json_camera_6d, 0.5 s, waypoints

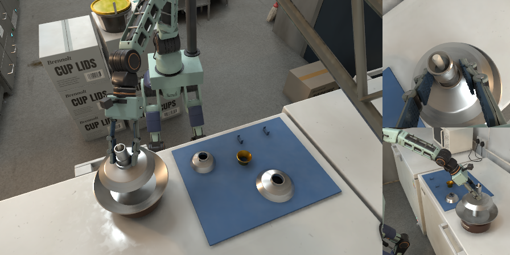R -203 89 774, -6 99 16, -99 -7 9, 52. Base. Camera 870, -2 -66 -75
{"arm": {"position": [-0.203, 0.089, 0.774], "rotation": [-0.105, 0.155, -0.982, -0.993, -0.074, 0.094], "gripper": 0.052}, "base": [0.000, 0.000, 0.000]}

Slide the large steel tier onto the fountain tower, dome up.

{"arm": {"position": [-0.202, 0.107, 0.793], "rotation": [-0.105, 0.155, -0.982, -0.993, -0.074, 0.094], "gripper": 0.037}, "base": [0.000, 0.000, 0.000]}
